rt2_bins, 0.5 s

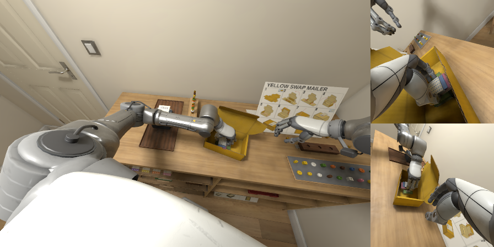R 567 -224 203, 6 13 -99, 42 90 14, 26, tips 15 30 134, 25 72 136, 7 72 136, -11 72 131. L 536 -10 46, 13 -2 -99, -15 99 -4, 43, tips 13 -14 134, 25 -73 136, 7 -74 136, -11 -68 131. Base. Head 26 52. Camera 123 31 666, 55 27 -79, 44 -90 0

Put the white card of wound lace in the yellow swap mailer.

0 128 128 128 128 128 128 192 128 128 128 128 128 128 128 128 128 128 128 128 128 128 128 128 128 128 93 127 136 127 127 114 127 128 115 127 128 113 128 128 128 128 128 128
